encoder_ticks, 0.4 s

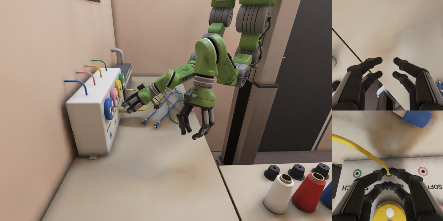R joints -52 36 12 43 -28 -76 -1, 628 225 72, 82 -7 -57, 8 100 0, 3, tips 18 -8 146, 18 11 147, -18 5 147, -18 -5 147. L joints 49 -17 77 62 128 137 -143, 379 544 138, 17 20 -97, 73 -68 -1, 24, tips 18 20 146, 18 -20 147, -18 -20 147, -18 20 146. Torso joints 736. Base. Camera 507 1030 474, -8 -88 -47, -100 8 2
1457,2459,2189,2541,1725,1188,2035,3,18,-8,146,18,11,147,-18,5,147,-18,-5,147,2604,1852,2930,2753,3505,3604,416,24,18,20,146,18,-20,147,-18,-20,147,-18,20,146,736,0,0,2048

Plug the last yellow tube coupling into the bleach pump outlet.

1460,2466,2185,2535,1726,1191,2036,0,18,14,134,18,-20,129,-18,-26,126,-18,26,127,2602,1853,2929,2752,3504,3604,417,24,18,20,147,18,-20,147,-18,-20,147,-18,20,147,736,0,0,2048
